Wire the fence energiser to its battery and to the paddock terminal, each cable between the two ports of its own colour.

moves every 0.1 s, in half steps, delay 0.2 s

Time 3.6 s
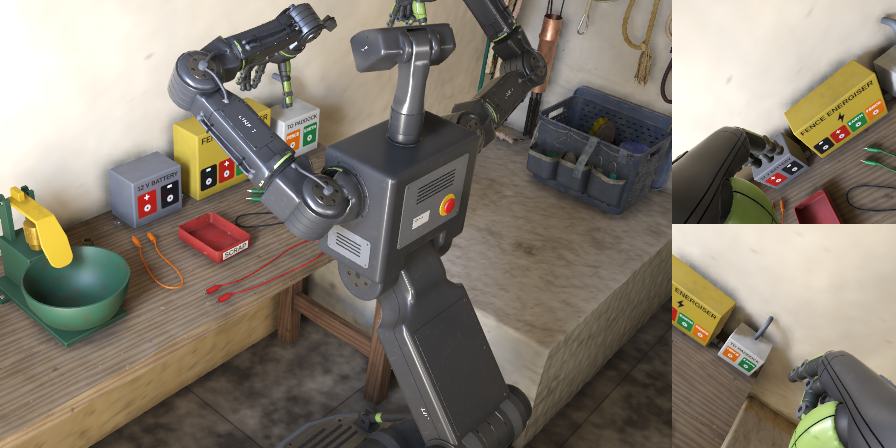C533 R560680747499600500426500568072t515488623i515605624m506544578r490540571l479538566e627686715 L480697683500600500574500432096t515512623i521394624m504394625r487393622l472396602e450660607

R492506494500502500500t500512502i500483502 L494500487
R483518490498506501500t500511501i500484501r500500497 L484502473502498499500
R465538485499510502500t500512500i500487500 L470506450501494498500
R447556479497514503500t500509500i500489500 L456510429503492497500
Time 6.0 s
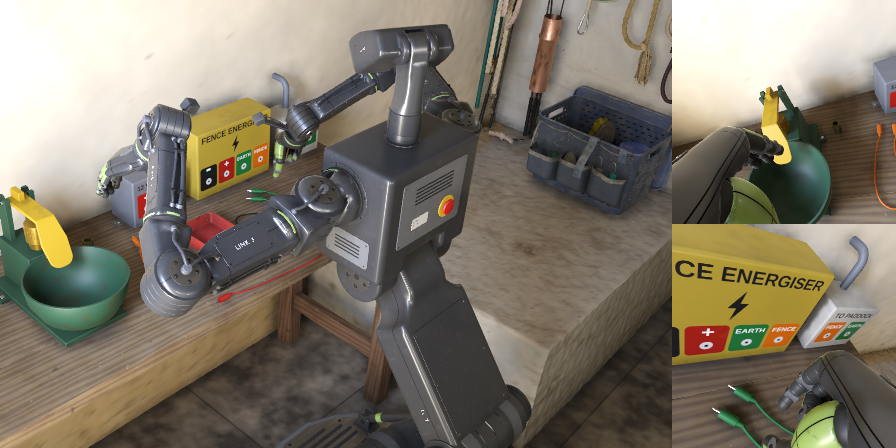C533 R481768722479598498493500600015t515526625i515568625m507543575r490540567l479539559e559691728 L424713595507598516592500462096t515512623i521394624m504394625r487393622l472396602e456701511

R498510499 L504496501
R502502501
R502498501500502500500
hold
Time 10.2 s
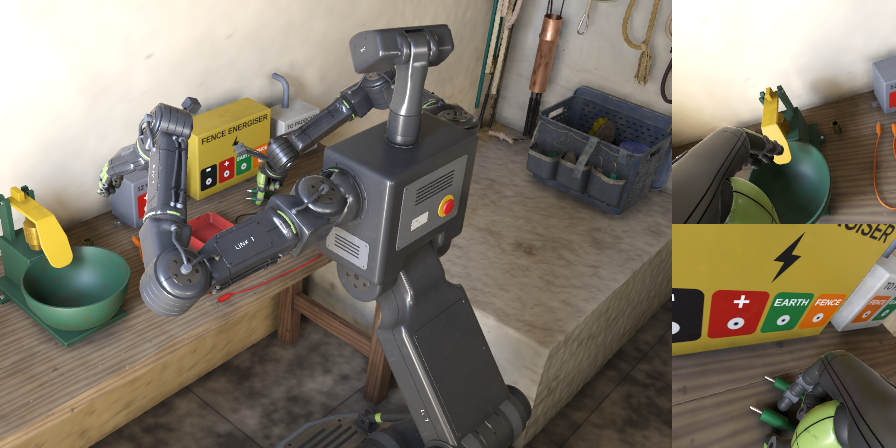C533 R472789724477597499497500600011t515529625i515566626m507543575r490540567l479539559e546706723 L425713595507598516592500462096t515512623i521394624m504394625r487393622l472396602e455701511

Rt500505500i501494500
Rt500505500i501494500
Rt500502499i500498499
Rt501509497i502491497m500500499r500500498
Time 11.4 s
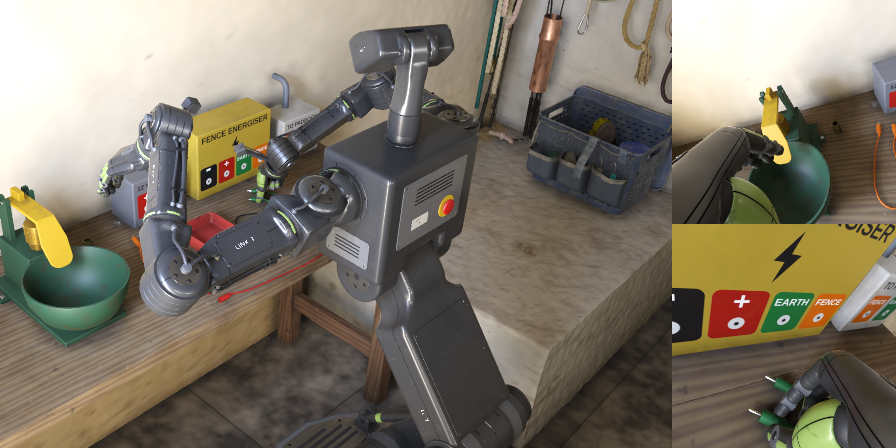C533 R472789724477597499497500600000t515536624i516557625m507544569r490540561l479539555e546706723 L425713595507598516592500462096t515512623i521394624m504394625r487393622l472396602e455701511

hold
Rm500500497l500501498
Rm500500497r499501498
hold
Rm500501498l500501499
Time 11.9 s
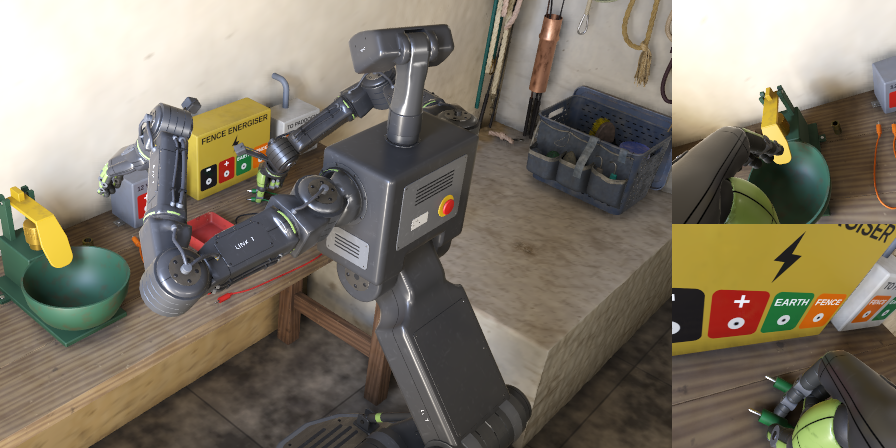C533 R472789724477597499497500600000t515536624i516557625m507544566r491541558l479540552e546706723 L425713595507598516592500462096t515512623i521394624m504394625r487393622l472396602e455701511

hold
Rt503522491r500502499
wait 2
R502492501
R505484503
R509470512500504500500
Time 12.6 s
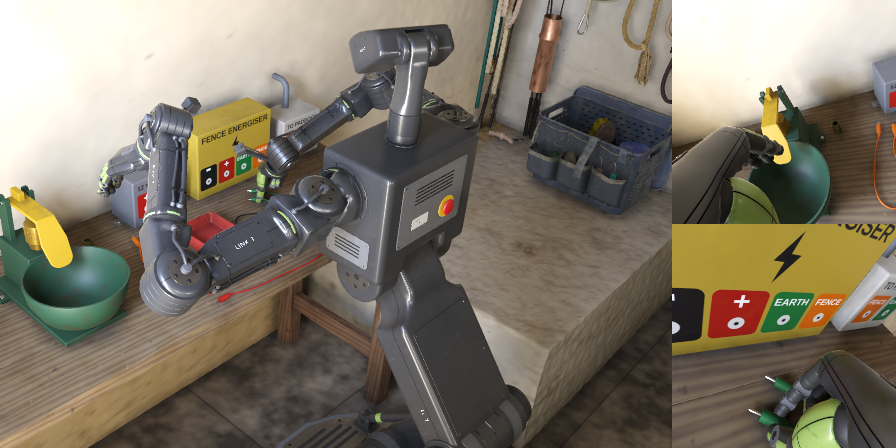C533 R472789724477597499497500600000t515536624i516557625m507545563r490543556l478542551e546706723 L425713595507598516592500462096t515512623i521394624m504394625r487393622l472396602e455701511

R518460522500510500500
R534450542502518499500
R548446562502524499500e542466517 Le501500502
R559452573502528499500e550468517
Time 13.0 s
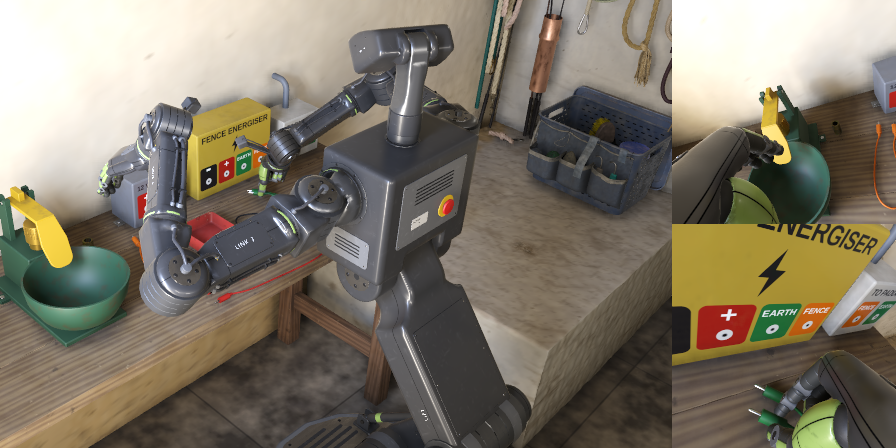C533 R474784727478597500501500600000t515536624i516557625m507545563r490543556l478542551e549703724 L425713595507598516592500462096t515512623i521394624m504394625r487393622l472396602e455701511

R566460581502532499500e554476516
R569472585502534499500e551484513
R570482589502532499500e544494511
R573496586502532499500e542504509
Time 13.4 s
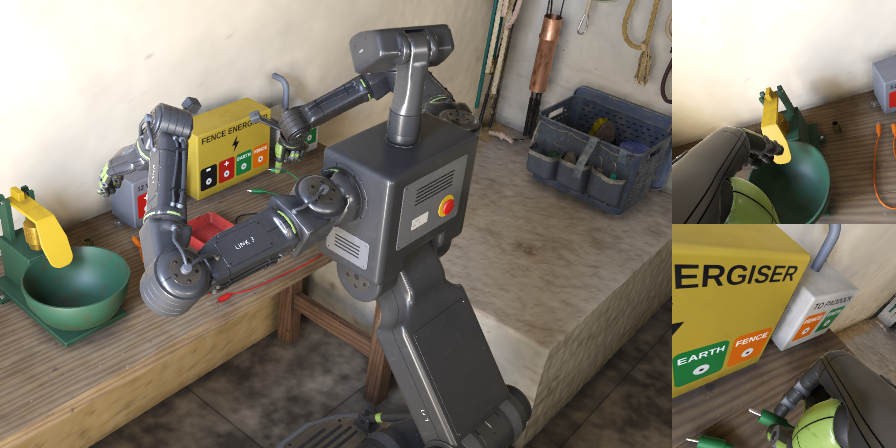C533 R486774742479597506521499598000t515536624i516557625m507545563r490543556l478542551e559697728 L425713595507598516592500462096t515512623i521394624m504394625r487393622l472396602e456701511

R575498585502532499500e541502507
R580508582502532499500e539508506
R583508577502532499500e536506505
R579514568502530499500
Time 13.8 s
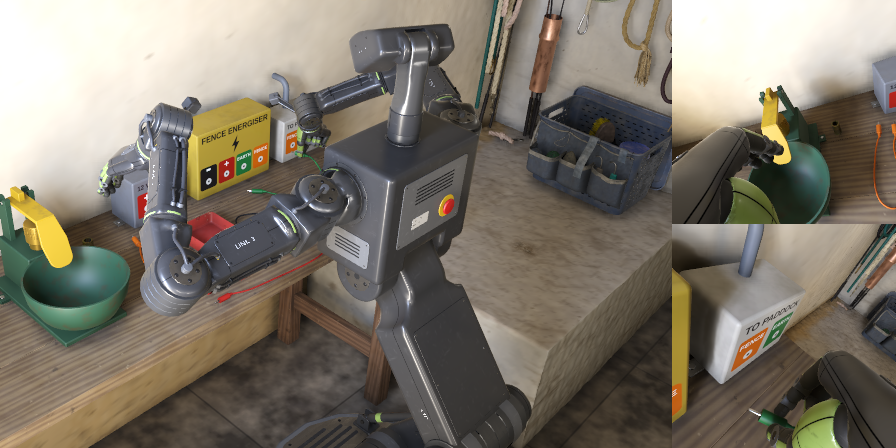C533 R501772761481597512544498590000t515536624i516557625m507545563r490543556l478542551e569697730 L425713595507598516592500462096t515512623i521394624m504394625r487393622l472396602e456701511

R566516561502526499500
R544518548501520498500
R518516536502512499500
R500512523502506499500
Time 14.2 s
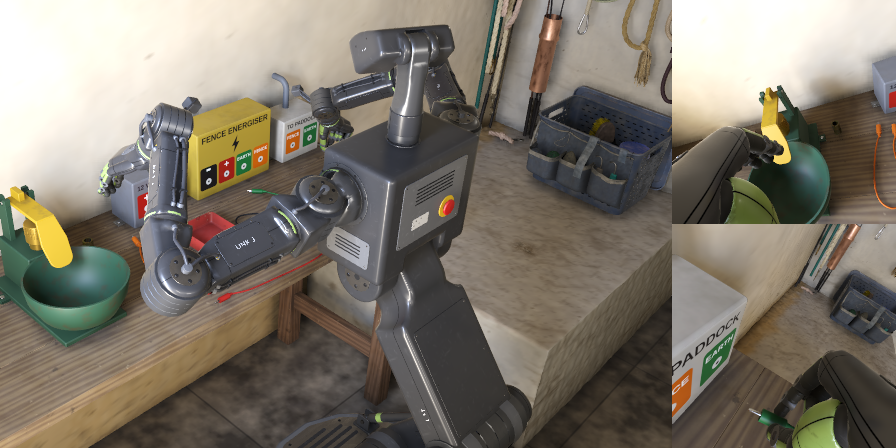C533 R517775777484597516563497578000t515536624i516557625m507545563r490543556l478542551e577699731 L425713595507598516592500462096t515512623i521394624m504394625r487393622l472396602e455701511

R495506512
R495502504
hold
hold
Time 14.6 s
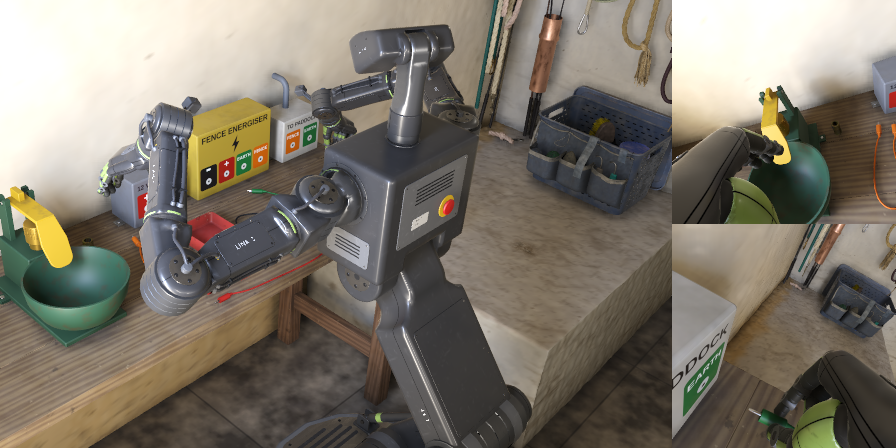C533 R519779783486597518567496574000t515536624i516557625m507545563r490543556l478542551e574702731 L425713596507598516592500462096t515512623i521394624m504394625r487393622l472396602e455701511

hold
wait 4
R497496503
R491496507
R483498515498502501500
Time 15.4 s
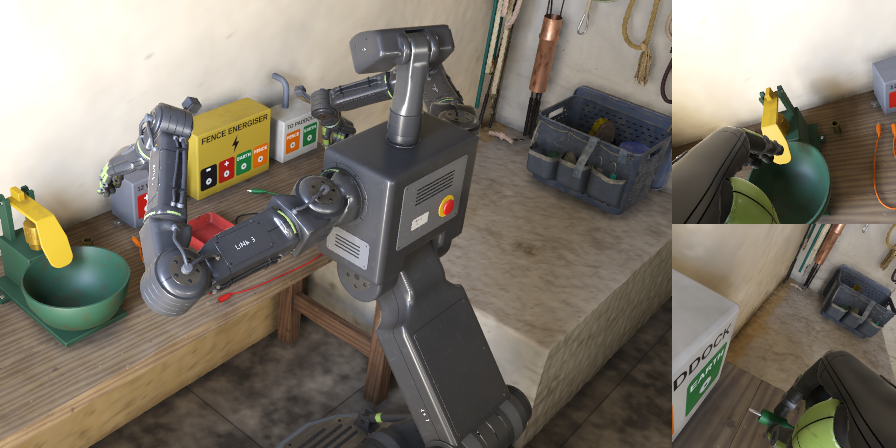C533 R519779783486597518567496574000t515536624i516557625m507545563r490543556l478542551e574702731 L425713596507598516592500462096t515512623i521394624m504394625r487393622l472396602e455701511

R477498523498504501500
R475496523500504500500
R479496520
R487498514500502500500
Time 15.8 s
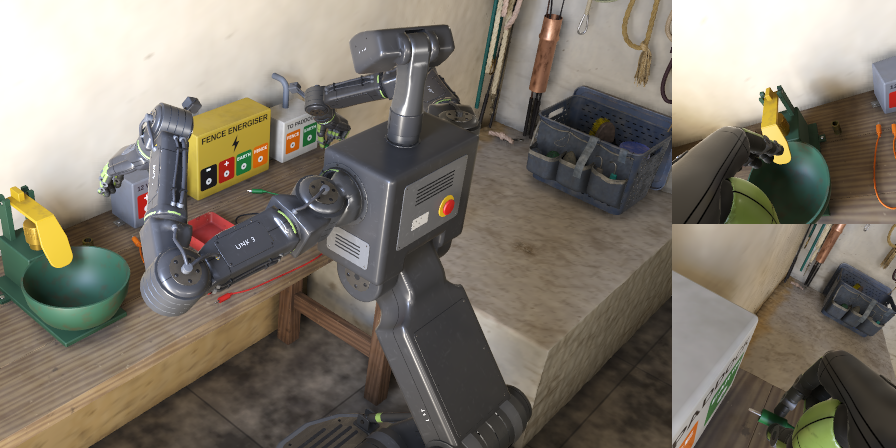C533 R514779787486598517569497573000t515536624i516557625m507545563r490543556l478542551e569703730 L425713596507598516592500462096t515512623i521394624m504394625r487393622l472396602e455701511

R494498508e482500497
R499496502e489498499
Re494496500
R502498499
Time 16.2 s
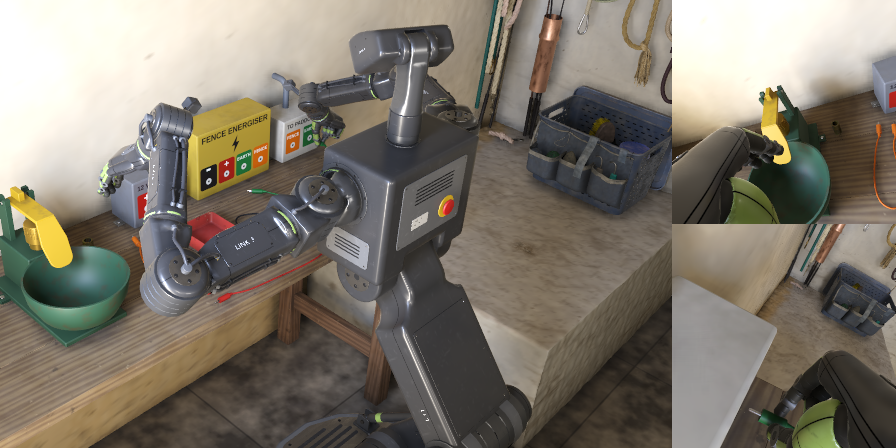C533 R511779789487598517570497572000t515536624i516557625m507545563r490543556l478542551e563704729 L425713596507598516592500462096t515512623i521394624m504394625r487393622l472396602e455701511

hold
hold
R501498502
hold
R499498502
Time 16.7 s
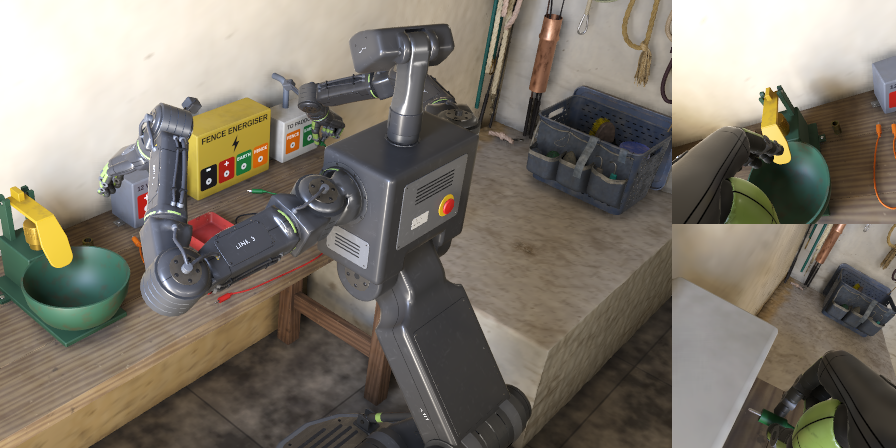C533 R511779789487598517570497572000t515536624i516557625m507545563r490543556l478542551e563704729 L425713596507598516592500462096t515512623i521394624m504394625r487393622l472396602e456701511

R495498505
R494498508
R494498508
R493498506
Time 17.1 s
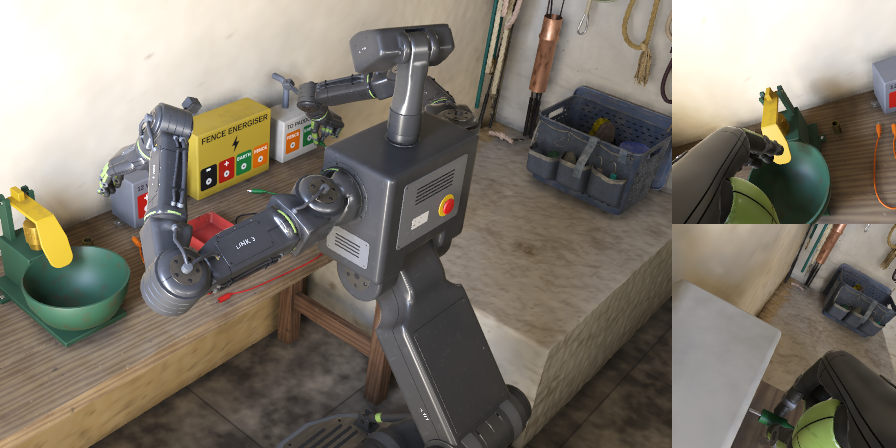C533 R510779790487598517570497572000t515536624i516557625m507545563r490543556l478542551e562704729 L425713595507598516592500462096t515512623i521394624m504394625r487393622l472396602e456701511

R495498505
R497498503
hold
R498498501
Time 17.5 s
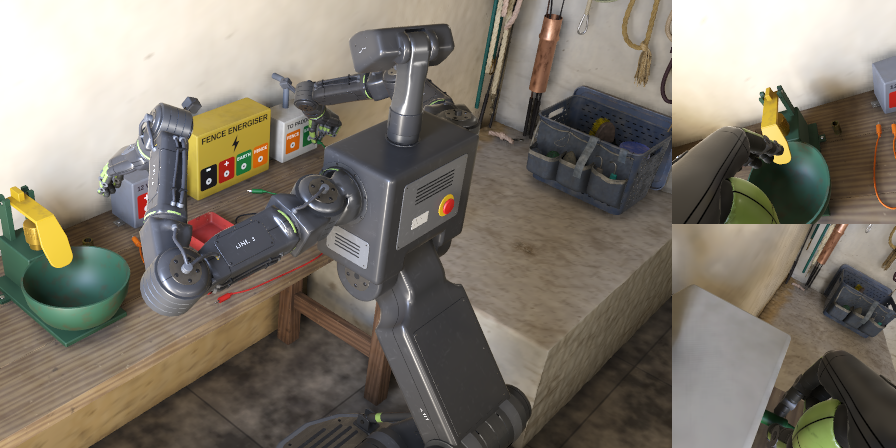C533 R509779792487598517570497572000t515537624i516557625m507545563r490543556l478542551e559705728 L425713595507598516592500462096t515512623i521394624m504394625r487393622l472396602e456701511

Rt505521492
hold
hold
hold
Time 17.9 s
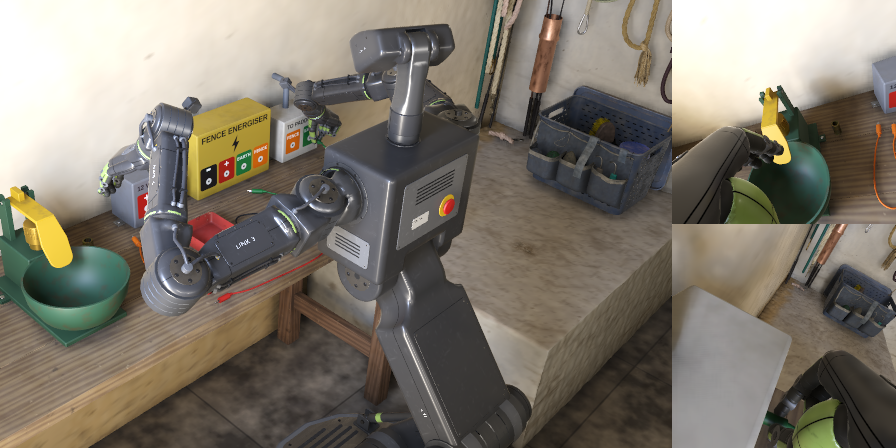C533 R509779792487598517570497571000t514537624i516558625m507545563r490543556l478542551e559706728 L425713595507598516592500462096t515512623i521394624m504394625r487393622l472396602e456701511

R497498503
R495498504
R493496504
R493496504
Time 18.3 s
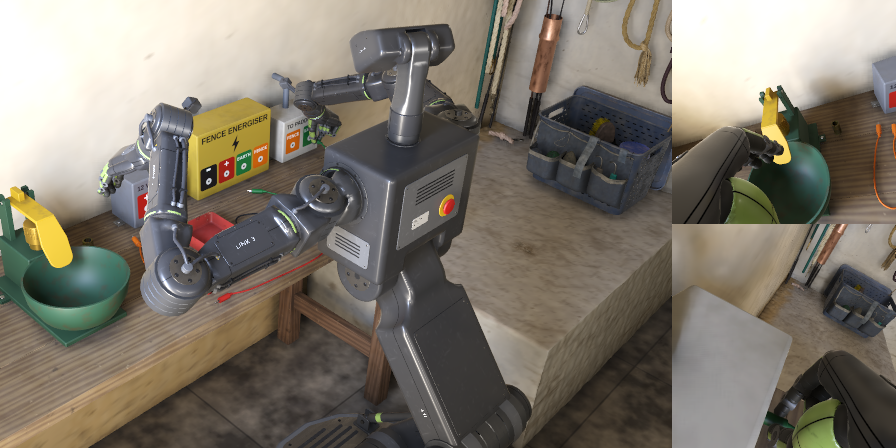C533 R509779792487598517570497571000t515537624i516558625m507545563r490543556l478542551e559706728 L425713595507598516592500462096t515512623i521394624m504394625r487393622l472396602e456701511

hold
R497498503
R496498501502500501500
hold
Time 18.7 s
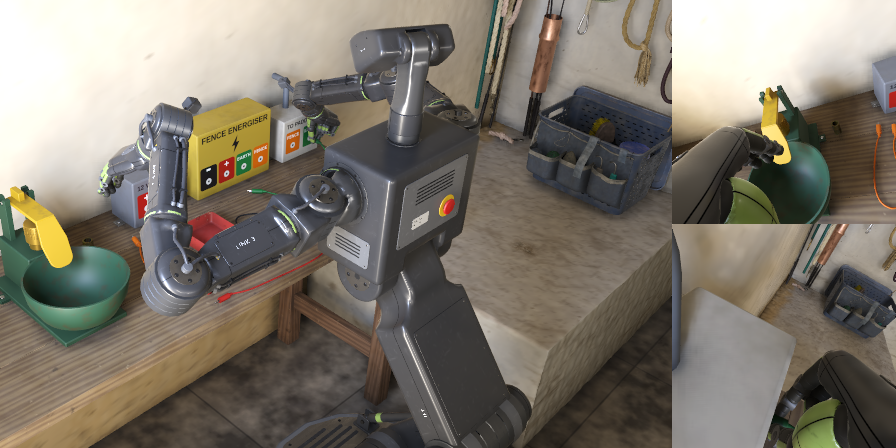C533 R508779792487598517570497572000t515537624i516558625m507545563r490543556l478542551e557706727 L425713595507598516592500462096t515512623i521394624m504394625r487393622l472396602e456701511

hold
R500498500t504517494i503483493
R503498497t502507498i501493498
R507500496t500499500i500501500
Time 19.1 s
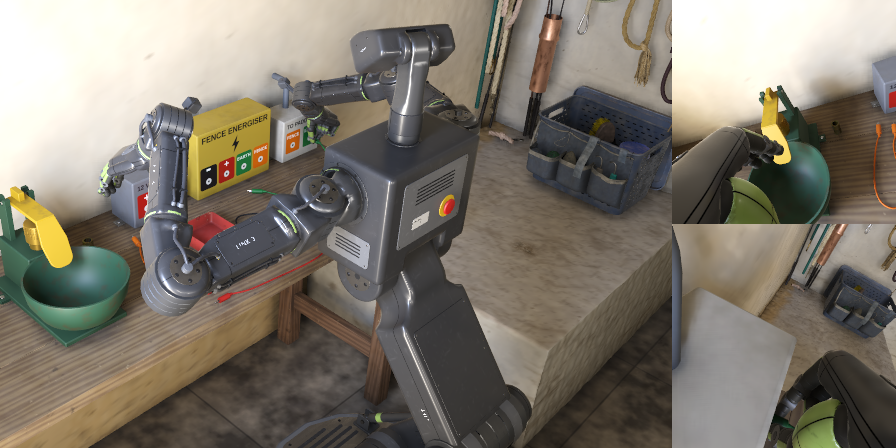C533 R508779792487598518570496571000t514537624i516558625m507545563r490543556l478542551e557706727 L425713595507598516592500462096t515512623i521394624m504394625r487393622l472396602e456701511

R511502493501498502500t500497500i500503500
R517504487503496503500t499496500i499504500
R521506484503494503500
R519504486503496503500i500501500m500500501r500499501l500500501
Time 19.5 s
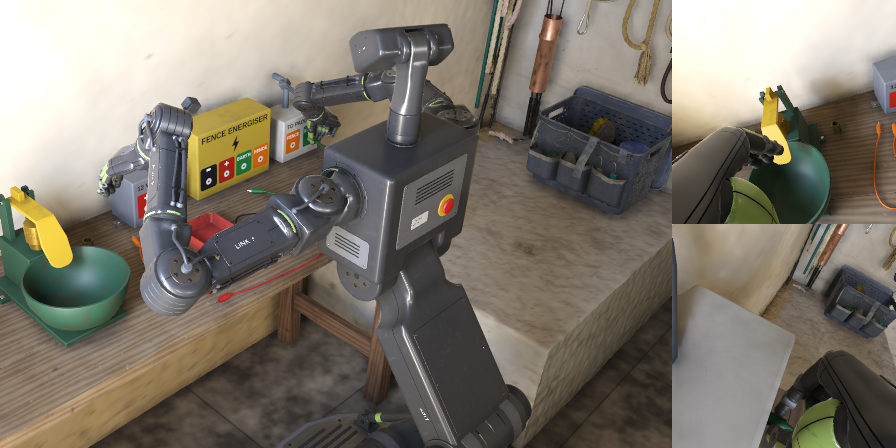C533 R508779792486597518569497572003t515534624i516560626m507545563r490543556l478542551e559706728 L424713596507598516593500462096t515512623i521394624m504394625r487393622l472396602e456701511

R514504490501498504500t500499500i500501500m500499505r500498504l500498504
R507502494t500499500m500499504r500499503l500499503
Rm499499507r500499506l501498505
Rm499500505l500500503
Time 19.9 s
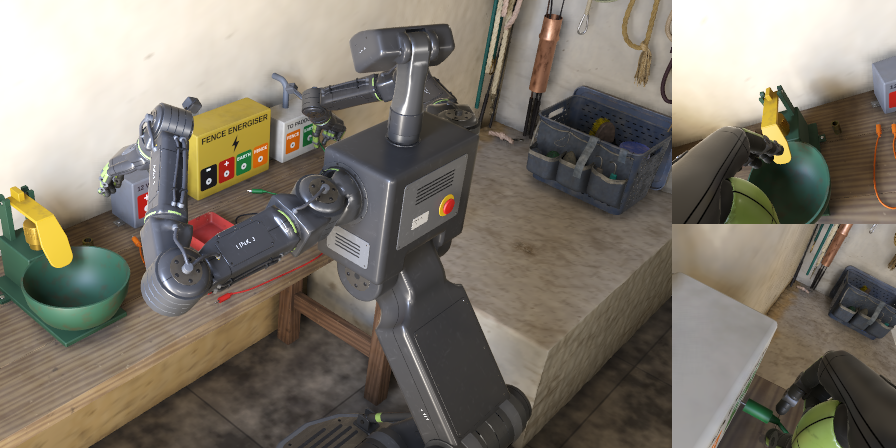C533 R512781789483597520567497574007t515532624i515562626m507544564r490542557l478541552e566705730 L425713595507598516592500462096t515512623i521394624m504394625r487393622l472396602e456701511

Rl500500503
Rt500505500i500494500m500500504r500499504l501499503
hold
Ri501494500
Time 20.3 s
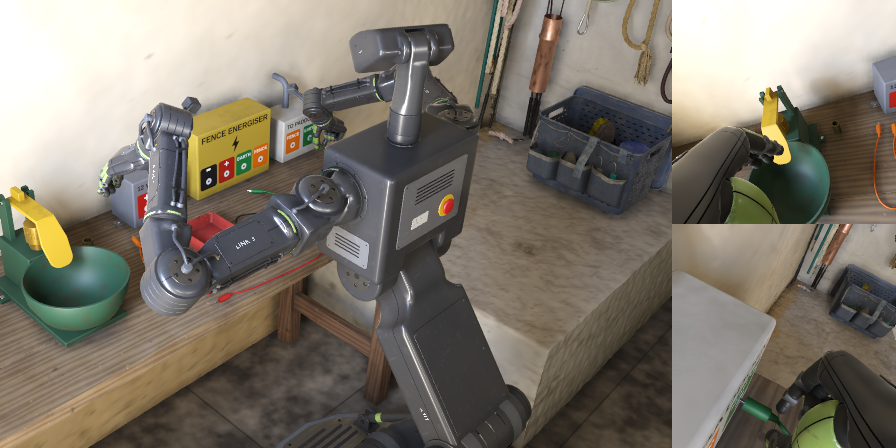C533 R512781789483597519567497574007t515531624i515563626m506543571r490541563l478540557e566705730 L425713596507598516592500462096t515512623i521394624m504394625r487393622l472396602e456701511

Rt500504500i501494500
Rt500504500i501494500
Rt501504500i501493499
Rt500505500i500498499
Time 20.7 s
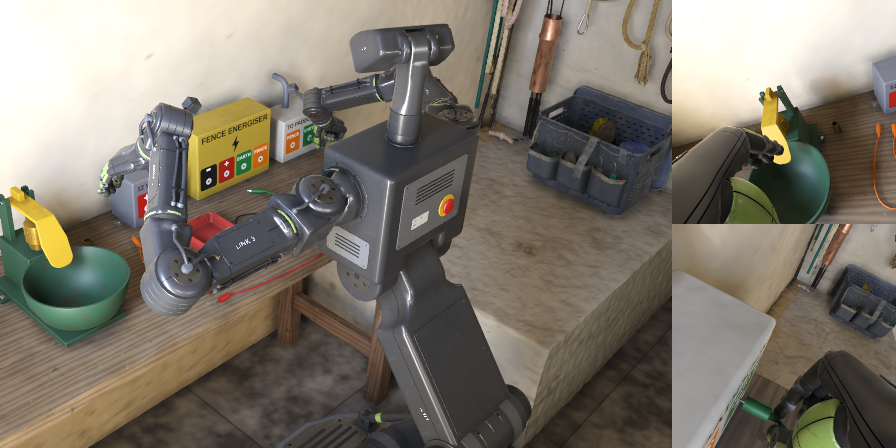C533 R512781789483597519567497574000t515536624i516556626m506543574r490540566l479539559e566705730 L425713596507598516592500462096t515512623i521394624m504394625r487393622l472396602e456701511

Rt500506499
Rt500508499
Rt501508499
hold
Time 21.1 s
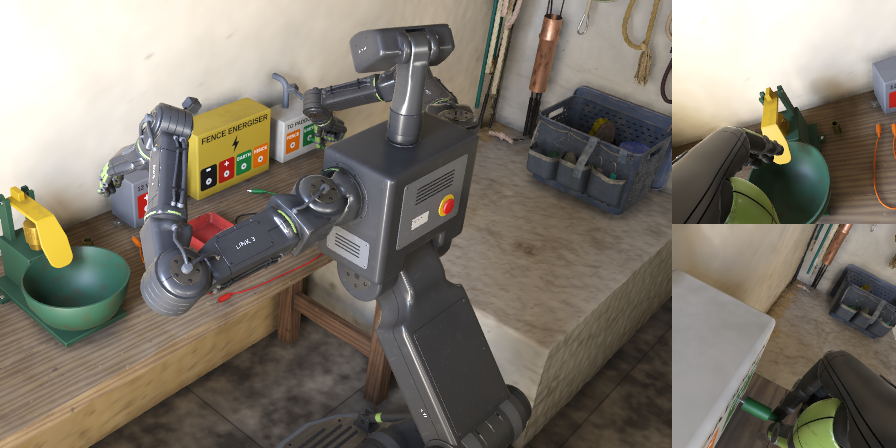C533 R512781789483597519567497574000t514539625i516556626m506543574r490540566l479539559e566705730 L425713595507598516592500462096t515512623i521394624m504394625r487393622l472396602e456701511

Rt501507498i501491498
Rt503519492i504478492m500500498r500501498l500501498
R501498502t505531484i507467483m500500497r500500497l501500497
R497498503t505535481i508464480m500500497r500500497l501500497
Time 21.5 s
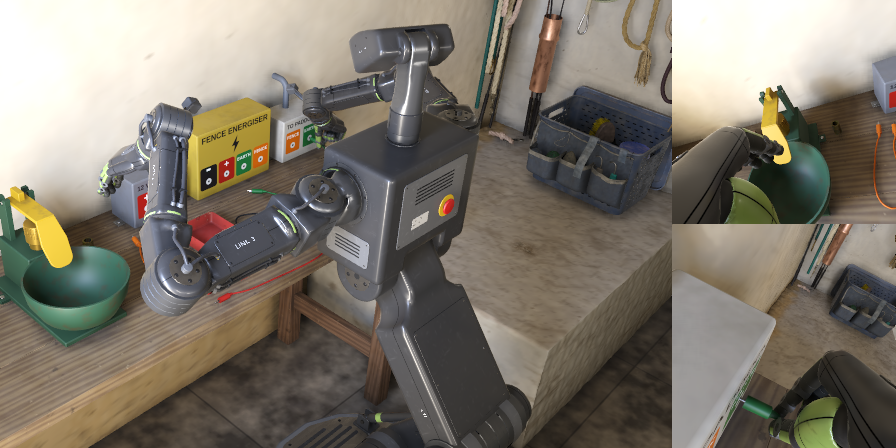C533 R512781789483597519567497574000t514542625i516557627m506543574r490540566l479539559e566705730 L425713595507598516592500462096t515512623i521394624m504394625r487393622l472396602e456701511

R491498505m500500497r500500497l501500497
R487496506m500500497r500500497
R484494509m500500497r500500497l500500498
R480494512502498501500m500500497r500500497l500500498
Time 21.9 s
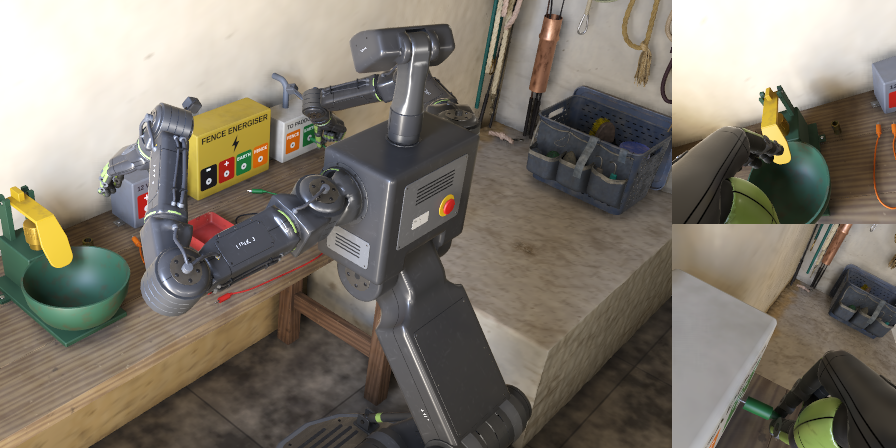C533 R512781789483597519568497574000t514543625i516555626m506543570r490540562l479539556e565705729 L425713595507598516592500462096t515512623i521394624m504394625r487393622l472396602e456701511

R479494514m500500497l500500498
R476494517m500500497r500501497l500501498
R474494518m500500497
R472494518t508532483m500501498l500501499
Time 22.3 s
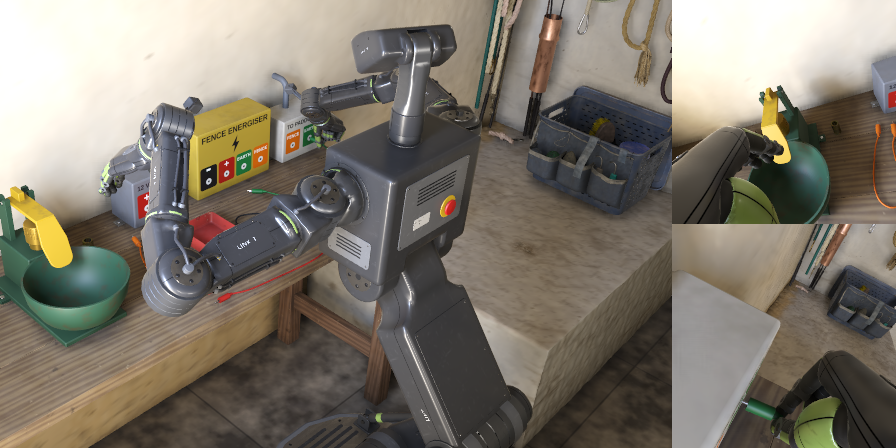C533 R511781790484597519568496573000t513543624i516555626m506543567r490540559l479539553e563706729 L425713595507598516592500462096t515512623i521394624m504394625r487393622l472396602e455701511

R474492518i507466481m500501498r499501499l500501499
R472490518
Rm500501499r500501499l500501499
hold
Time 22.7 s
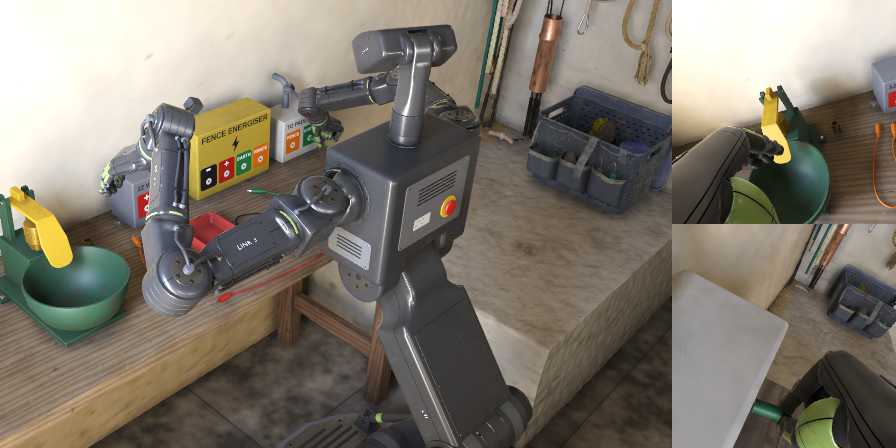C533 R510782791485597519568496573000t508548622i516552625m506544564r490541557l479540552e561708728 L426713595506598516592500462096t515512623i521394624m504394625r487393622l472396602e455701511

hold
R468486519r499501499
R464486520
R462486521
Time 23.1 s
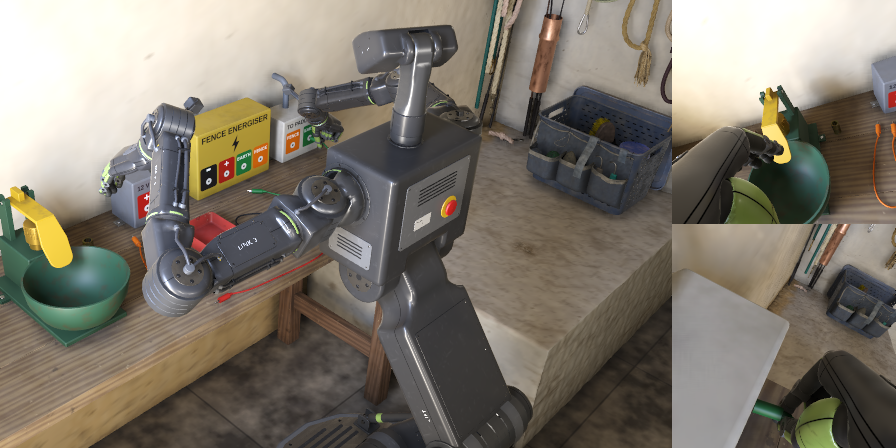C533 R511782791485597519569496573000t508548622i516552625m506545563r490542556l478541551e560708728 L426713595506598516592500462096t515512623i521394624m504394625r487393622l472396602e455701511

R467484515
hold
hold
hold
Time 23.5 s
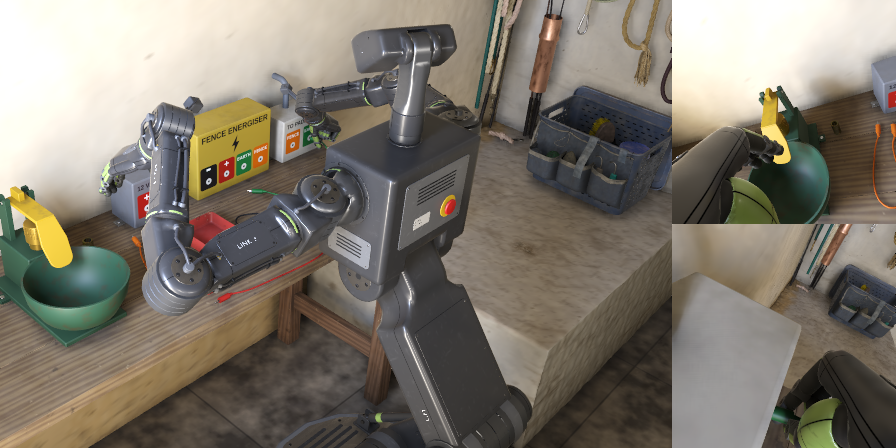C533 R509783793485597520569496573000t502548621i517551625m506546563r489543556l478541551e558709727 L425713595507598516592500462096t515512623i521394624m504394625r487393622l472396602e455701511

hold
R486490504501498502500t516524489i506472484m500499501r500500501l500500501
R500496500t514508497i502487493m500500503r501498503l501499503e507486504
R500496500500498500500t511489502i499505499m500497507r500498506l501498507e505490503
Rt510483503i498513501m500498510r500498508l500499504e498498501
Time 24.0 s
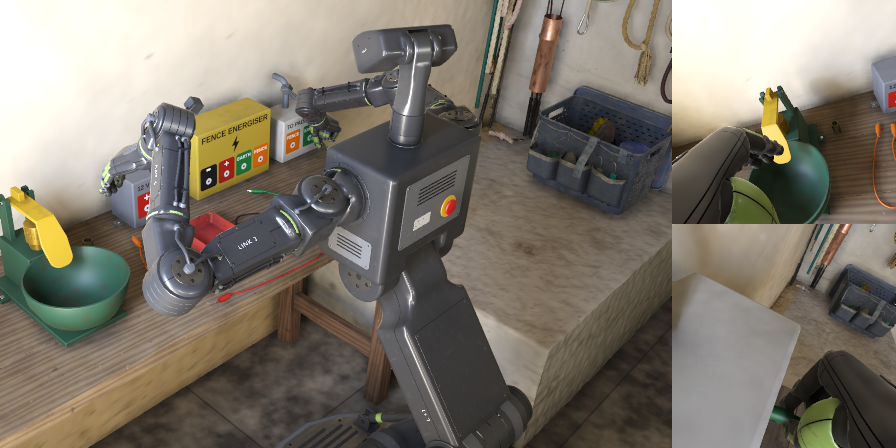C533 R509783793484597520569497572000t503548621i517551625m506546563r490543556l478541551e559709728 L425713595506598516592500462096t515512623i521394624m504394625r487393622l472396602e456701511

R496494501t511482504i498516503l500499502
Rt506488502i498510502m500501505r500500504l500500502
R507496494t502497501i500503501
R512492491t499501500
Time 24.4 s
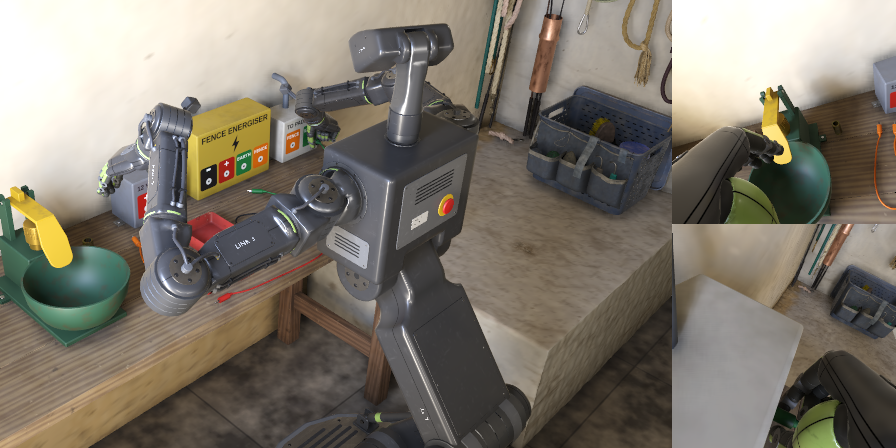C533 R508783793484597520568496573004t514533624i516561625m506543573r490540564l478540556e559708728 L424713595507598516593500462096t515512623i521394624m504394625r487393622l472396602e456701511

R515490488i500499500l501500501
R516490483501498502500l501500501
R515490486
R509492489500498500500
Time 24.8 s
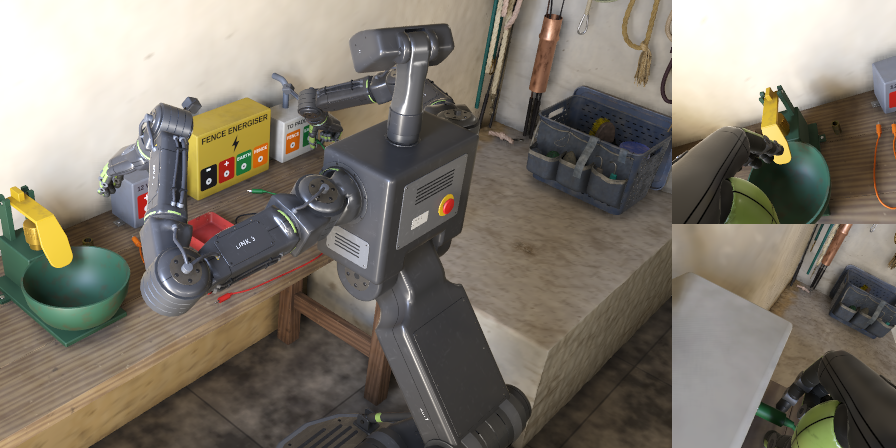C533 R510782791484597520568496573009t515530625i516564626m506544575r490540566l478540558e562706729 L425713595507598516592500462096t515512623i521394624m504394625r487393622l472396602e456701511

R505494495l500499501
R503496497
hold
hold
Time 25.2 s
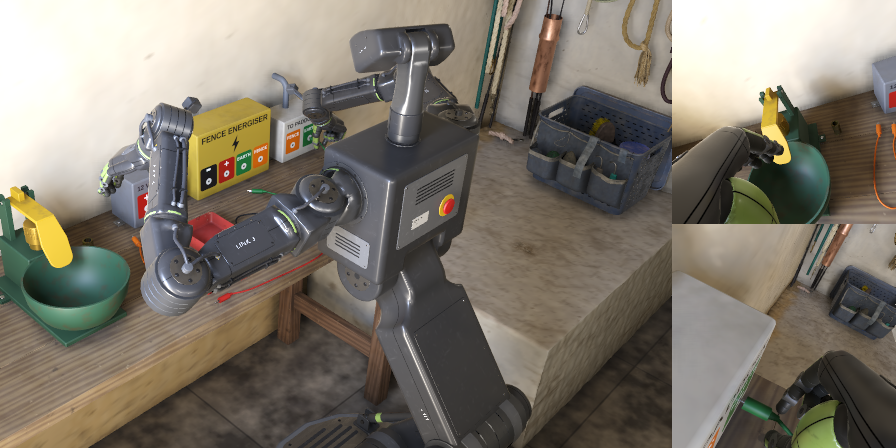C533 R512780789483597520567496574008t515530625i515563626m506544575r490540566l479539559e566705730 L425713595507598516592500462096t515512623i521394624m504394625r487393622l472396602e456701511

Rt500506500i501494500
hold
Rt500506500i501493500
Rt500505500i500494500
Rt500505500i500494500
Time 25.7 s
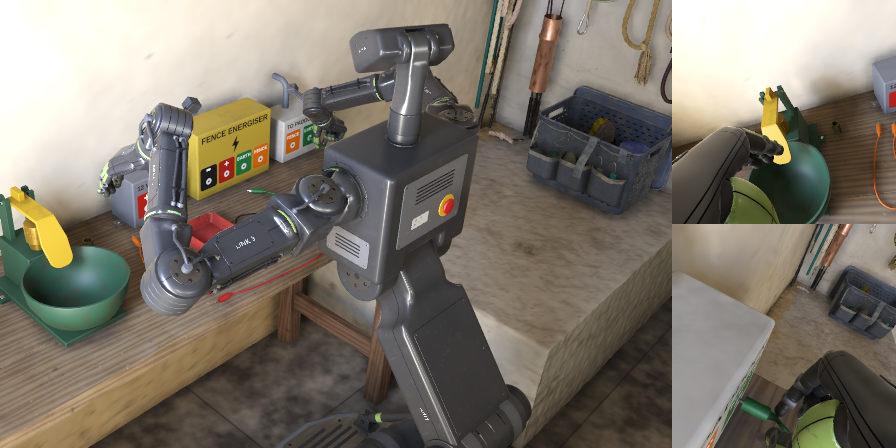C533 R512780789483597520567496574002t515534625i516559626m506544575r490540566l478539560e566704730 L425713596507598516592500462096t515512623i521394624m504394625r487393622l472396602e456701511

Rt500506500i501494499
Rt500507500i500498499
Rt500509499
Rt502516494i503484494m500500498r500500499l500501499
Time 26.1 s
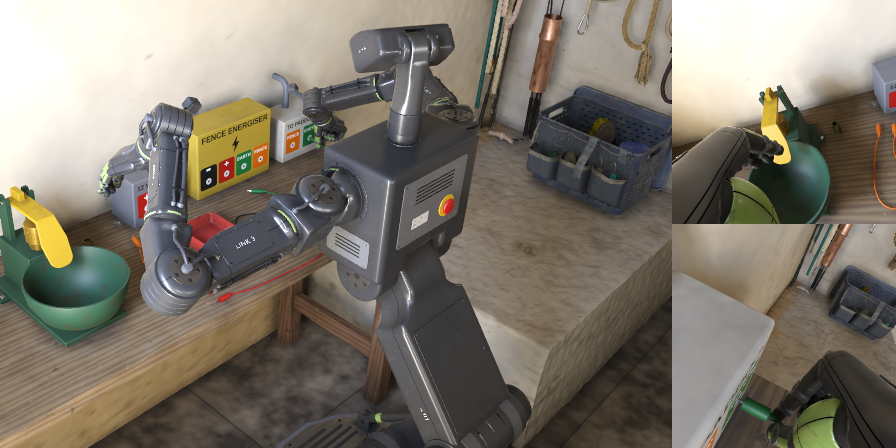C533 R512780789483597520567496574000t514537625i516554626m506544575r490540566l478539560e566704730 L425713595507598516592500462096t515512623i521394624m504394625r487393622l472396602e456701511

Rt504528487i506471487m500500497r500500497l501500497
Rt506537480i508463479m500500497l501501497
Rm500500497r500500497
Rt506534482m500500497r500500497l501501498
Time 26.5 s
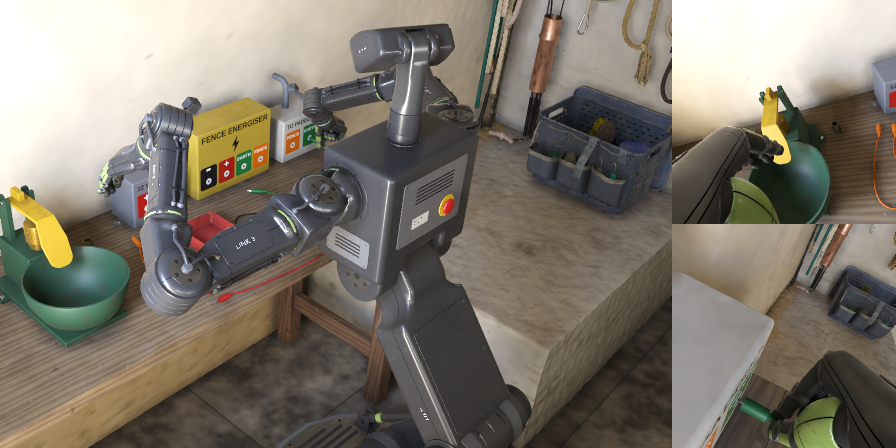C533 R512780789483597520567496574000t514540625i517552626m506544573r490540565l478539558e567705730 L425713595507598516592500462096t515512623i521394624m504394625r487393622l472396602e456701511

R494498502m500500497l500500498
R490496503m500500497r500500497l500500498
R487494506m500500497l500500498
R484494509m500500497r500501497l500501498
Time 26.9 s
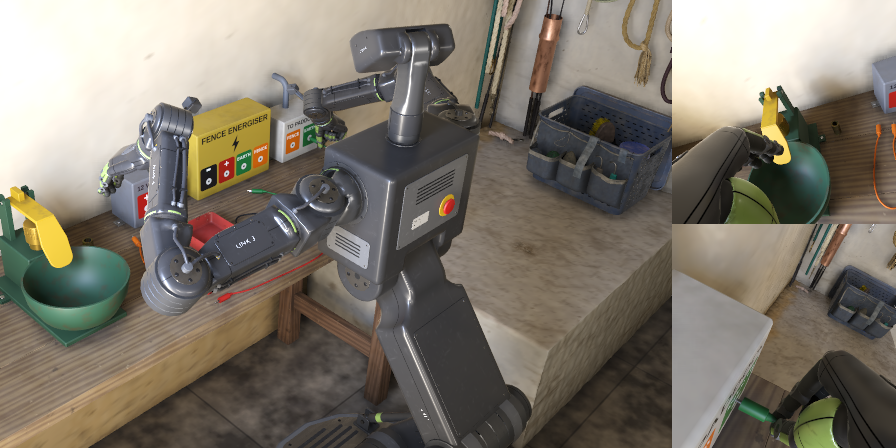C533 R513781789484597520568496574000t513542625i517550625m506544569r490540561l479540555e566705730 L425713596507598516592500462096t515512623i521394624m504394625r487393622l472396602e456701511

R480496510m500500497l500501498
R478496512m500500497r500501498l500501498
R478494517r500501498
R477496515m500501498l500501499
